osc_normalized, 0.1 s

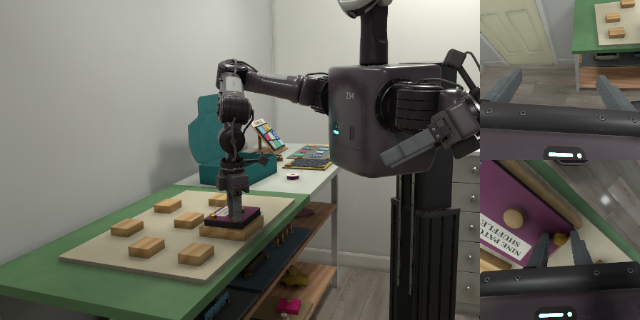R 419 -83 78, 0 0 -100, -9 100 0, 30. L 319 501 332, 76 -42 -49, -58 -78 -23, 110. Base. Camera 738 1137 491, -26 -94 -20, -96 28 -5

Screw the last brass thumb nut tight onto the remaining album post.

[-0.003, -0.005, 0.056, 0.000, 0.000, 0.000, 0.45, 0.000, 0.000, 0.000, 0.000, 0.000, 0.000, -1.00, 0.000, 0.000, 0.000]
